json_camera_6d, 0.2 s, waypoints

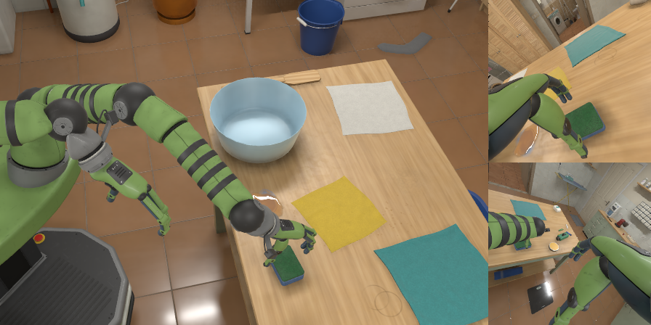R -221 102 1095, -1 64 77, 85 41 -33, 118, tips 15 -28 141, 23 110 144, 6 110 144. L 110 240 1383, -1 64 77, -92 30 -26, 94, tips 15 14 145, 23 -95 144, 6 -95 144. Camera 1285, 1 -64 -77
{"right": {"position": [-0.221, 0.102, 1.095], "rotation": [0.526, -0.651, 0.547, 0.850, 0.411, -0.329], "gripper": 0.118, "thumb": [0.015, -0.028, 0.141], "index": [0.023, 0.110, 0.144], "middle": [0.006, 0.110, 0.144]}, "left": {"position": [0.110, 0.240, 1.383], "rotation": [0.395, 0.709, -0.584, -0.918, 0.301, -0.257], "gripper": 0.094, "thumb": [0.015, 0.014, 0.145], "index": [0.023, -0.095, 0.144], "middle": [0.006, -0.095, 0.144]}}

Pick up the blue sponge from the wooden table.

{"right": {"position": [-0.221, 0.102, 1.095], "rotation": [0.526, -0.651, 0.547, 0.850, 0.411, -0.330], "gripper": 0.118, "thumb": [0.015, -0.028, 0.141], "index": [0.023, 0.110, 0.144], "middle": [0.006, 0.110, 0.144]}, "left": {"position": [0.110, 0.245, 1.390], "rotation": [0.391, 0.709, -0.586, -0.920, 0.297, -0.255], "gripper": 0.094, "thumb": [0.015, 0.014, 0.145], "index": [0.023, -0.095, 0.144], "middle": [0.006, -0.095, 0.144]}}
